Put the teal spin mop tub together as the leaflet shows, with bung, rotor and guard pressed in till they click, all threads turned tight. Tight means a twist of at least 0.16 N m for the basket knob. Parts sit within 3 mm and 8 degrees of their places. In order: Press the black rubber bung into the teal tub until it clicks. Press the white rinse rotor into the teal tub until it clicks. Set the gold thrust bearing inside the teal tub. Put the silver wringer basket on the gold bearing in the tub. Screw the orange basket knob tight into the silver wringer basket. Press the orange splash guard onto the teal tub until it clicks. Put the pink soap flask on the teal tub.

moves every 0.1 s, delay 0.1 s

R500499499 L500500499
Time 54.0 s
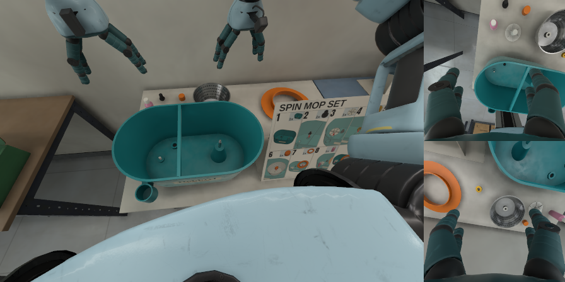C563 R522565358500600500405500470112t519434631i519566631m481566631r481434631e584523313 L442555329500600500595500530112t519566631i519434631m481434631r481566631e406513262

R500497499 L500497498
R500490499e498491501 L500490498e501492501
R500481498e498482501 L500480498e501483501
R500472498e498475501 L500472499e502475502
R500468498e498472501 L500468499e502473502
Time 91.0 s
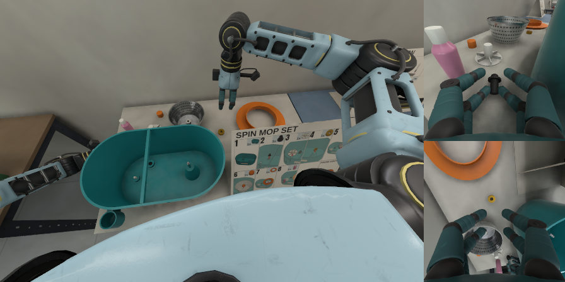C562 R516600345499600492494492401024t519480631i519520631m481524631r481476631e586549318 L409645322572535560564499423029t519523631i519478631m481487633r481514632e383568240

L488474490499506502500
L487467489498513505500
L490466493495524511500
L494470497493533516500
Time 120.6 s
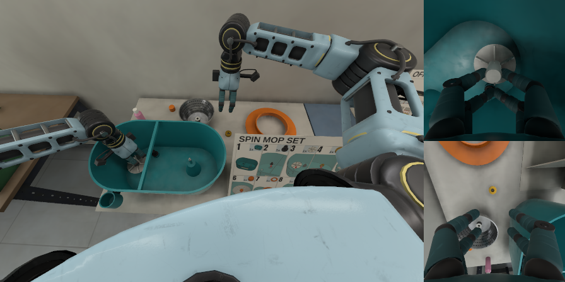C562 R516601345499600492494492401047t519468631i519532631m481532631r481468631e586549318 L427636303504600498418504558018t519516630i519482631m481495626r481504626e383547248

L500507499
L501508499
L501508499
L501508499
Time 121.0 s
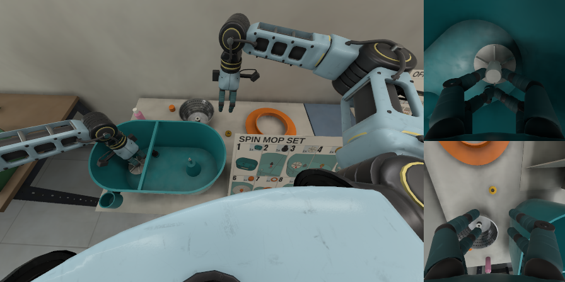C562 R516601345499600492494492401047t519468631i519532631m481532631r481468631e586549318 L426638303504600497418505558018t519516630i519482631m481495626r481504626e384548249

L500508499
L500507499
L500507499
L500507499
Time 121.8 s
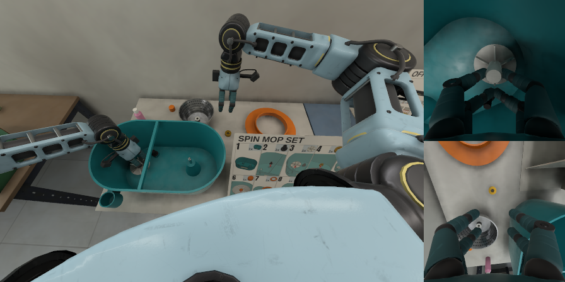C562 R515601345498600492494492401047t519468631i519532631m481532631r481468631e585549319 L426642303503600497418504558018t519517630i519482630m481495626r481504626e384550252

hold
L500503499i500548462r500467472
L500497499
L500496499
hold
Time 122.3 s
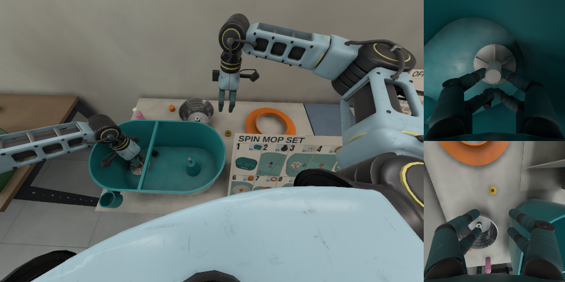C562 R515601345499600492494492401047t519468631i519532631m481532631r481468631e586549318 L426641303503600496418504558018t519516629i519482631m481495626r481504626e384550251

hold
hold
hold
hold
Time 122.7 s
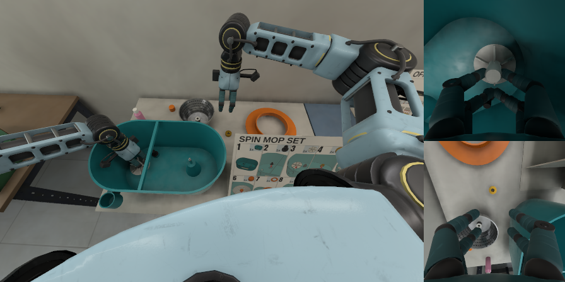C563 R516601345499600492494492401047t519468631i519532631m481532631r481468631e586549318 L426641303504600497418505558018t519516629i519482631m481495626r481504626e384550250

L500499499t500482492i500529486m500519488r500481488
L500500499500500500500t500501500i500501500m500499500r500499500
Lt500502500i500498500m500498500r500502500
Lt500504500i500496500m500496500r500504500
Lt500508501i500492500m500488502r500513502
Lt500511501i500492499m500485503r500516503
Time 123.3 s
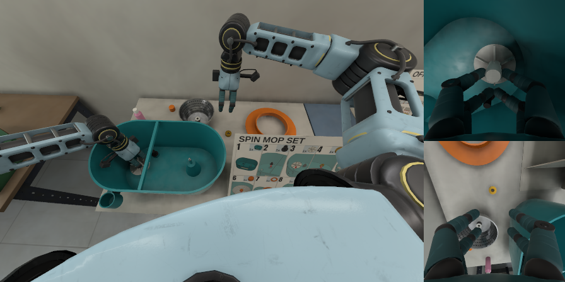C562 R516601345499600492494492401047t519468631i519532631m481532631r481468631e586549318 L426641303504600497418505558024t519519630i519479631m481492627r481507626e384550250

Lt500506501i500495500m500485504r500516504
Li500499500m500489503r500511503
R501504498 L501496499r500507501
R501512498501500500500 L501489499r500504501
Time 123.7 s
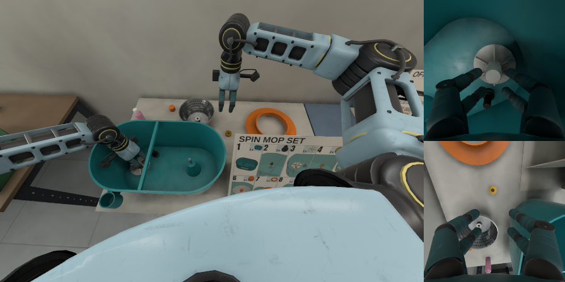C562 R516601345499600492494492401047t519468631i519532631m481532631r481468631e586549318 L426641303504600497418505558039t519527631i519472631m481477630r481523630e384550250

R502526497502500500500e501504500 L500477499m500498500e498489496
R503543496503500500500e503515498 L499463499e496483491
R505556495503500500500 L499451499e496480489
R506564494504500500500 L498443499
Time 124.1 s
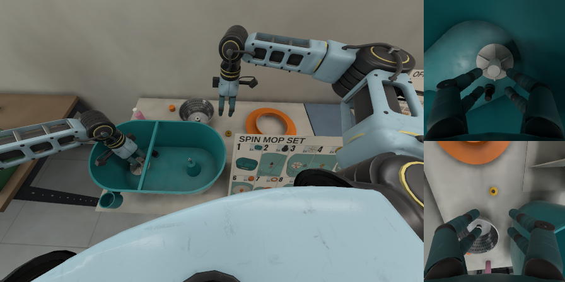C562 R516609345499600493494493400048t519468631i519532631m481532631r481468631e587551317 L426634303504600498418505558038t519527631i519473631m481474631r481527631e383546248

R505564494504500499500 L497440499
R505560494504500499500 L495439499
R504549495504500500500 L492439500
R503536496 L489440500
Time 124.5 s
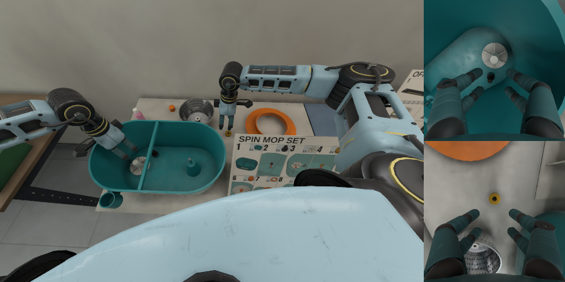C562 R517631343500600497494497400048t519468631i519532631m481532631r481468631e587560317 L425614303504600498418504558038t519527631i519473631m481473631r481527631e381540242

R502522497 L484446500
L480455500
R500503499501500500500 L479467500
R500500499 L481480500e500494494
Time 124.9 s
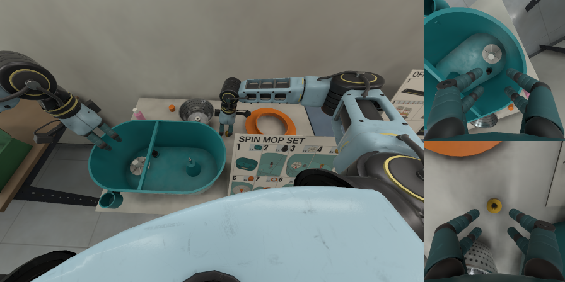C562 R518640342500600499494499400048t519468631i519532631m481532631r481468631e587563316 L420596303504600498418504558038t519527631i519473631m481473631r481527631e380536237

L487491500
L493496499
L498498499
hold
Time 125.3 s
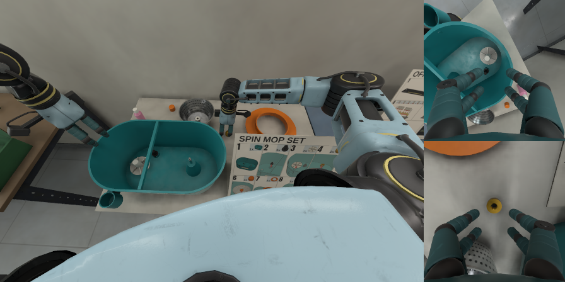C562 R518640342500600500494500400048t519468631i519532631m481532631r481468631e587563316 L415590303504600497418505558038t519527631i519473631m481473631r481527631e380534235

hold
hold
hold
L501500500
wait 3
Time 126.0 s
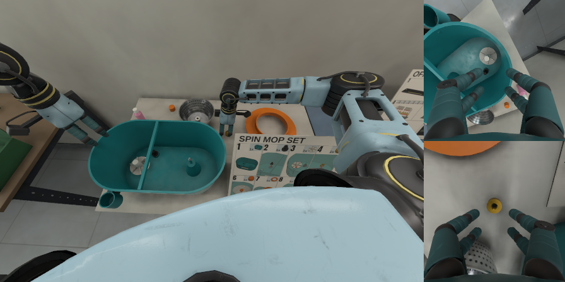C562 R518640342500600500494500400048t519468631i519532631m481532631r481468631e587563316 L415590304504600497418505558038t519527631i519473631m481473631r481527631e380534235

R500505499
R501512499
R501518499
R501521499
R501518499501500500500
